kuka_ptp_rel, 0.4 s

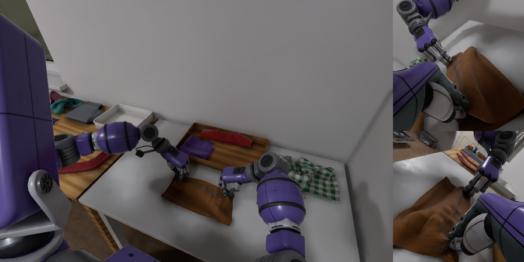R joints 84 42 -43 73 101 -84 -72, 551 -196 817, 0 14 -99, 0 99 14, 0, tips 16 38 125, 25 48 125, 8 50 126, -11 43 56. L joints 103 30 -79 80 107 -56 -52, 548 -4 816, 0 -13 -99, -1 99 -13, 0, tips 13 -39 125, 25 -48 125, 5 -52 126, -10 -43 56. Torso joints 342. Base. Camera 88 -302 1468, 71 34 -61, 41 -91 -3

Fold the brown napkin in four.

R: PTP_REL {A1 1.36, A2 -1.23, A3 -1.71, A4 -1.05, A5 -2.97, A6 -0.05, A7 0.65}
L: PTP_REL {A1 0.95, A2 -2.06, A3 -1.35, A4 -2.63, A5 -1.61, A6 -1.20, A7 0.74}
